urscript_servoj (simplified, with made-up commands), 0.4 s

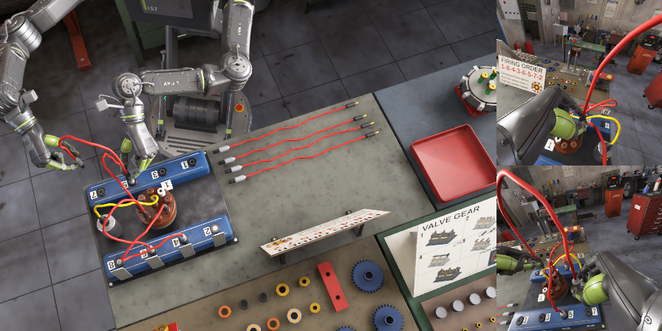R joints 88 31 -64 58 100 -62 31, 666 -114 305, -11 70 -70, 99 14 -3, 4, tips 15 35 123, 16 62 125, 7 45 62, -10 43 56, -22 42 50. L joints 90 10 -71 74 30 -94 129, 681 35 308, 62 -33 -71, -48 -88 0, 3, tips 15 -34 124, 16 -58 126, 6 -45 62, -10 -43 56, -22 -42 51. Torso joints 440. Base. Camera 1102 412 1458, -39 -6 -92, -15 99 0
right: servoj([1.5418, 0.5440, -1.1092, 1.0190, 1.7463, -1.0784, 0.5346])
right: rq_move(245)
right: set_thumb([0.015, 0.035, 0.123])
right: set_index([0.016, 0.062, 0.125])
right: set_middle([0.007, 0.045, 0.062])
right: set_ring([-0.010, 0.043, 0.056])
right: set_little([-0.022, 0.042, 0.050])
left: servoj([1.5766, 0.1731, -1.2324, 1.2975, 0.5225, -1.6464, 2.2453])
left: rq_move(248)
left: set_thumb([0.015, -0.034, 0.124])
left: set_index([0.016, -0.058, 0.126])
left: set_middle([0.006, -0.045, 0.062])
left: set_ring([-0.010, -0.043, 0.056])
left: set_little([-0.022, -0.042, 0.051])
set_torso([0.440])
set_base([0.000, 0.000, 0.0000])

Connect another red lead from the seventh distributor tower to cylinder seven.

right: servoj([1.3567, 0.5801, -1.1349, 1.0812, 1.7391, -0.9148, 0.4567])
right: rq_move(255)
right: set_thumb([0.016, 0.043, 0.121])
right: set_index([0.017, 0.053, 0.123])
right: set_middle([0.007, 0.045, 0.063])
left: servoj([1.4596, 0.1974, -1.2892, 1.3476, 0.4459, -1.5947, 2.3329])
left: rq_move(255)
left: set_thumb([0.016, -0.043, 0.121])
left: set_index([0.017, -0.049, 0.122])
left: set_middle([0.006, -0.045, 0.063])
left: set_little([-0.021, -0.041, 0.051])
set_base([0.000, 0.000, 0.0003])
